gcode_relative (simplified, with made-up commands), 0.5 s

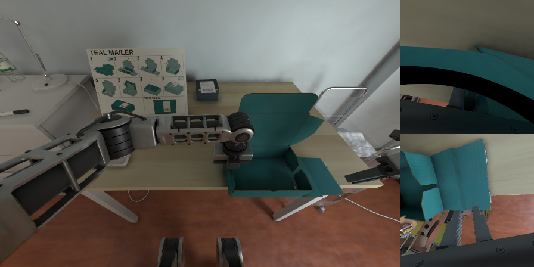R 297 -450 817, 10 48 -87, 6 -88 -47, 19. L 364 -95 756, 1 0 -100, 0 -100 0, 9. Base. Head 0 48. Camera 117 1 1215, 67 0 -74, 0 -100 0

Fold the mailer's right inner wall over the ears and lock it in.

T1 G91 G1 X-15.6 Y-59.9 Z-40.1 A10.1 B-2.8 C1.2 S19.2
T2 G91 G1 X0.0 Y0.0 Z0.0 A0.0 B0.0 C0.0 S6.7
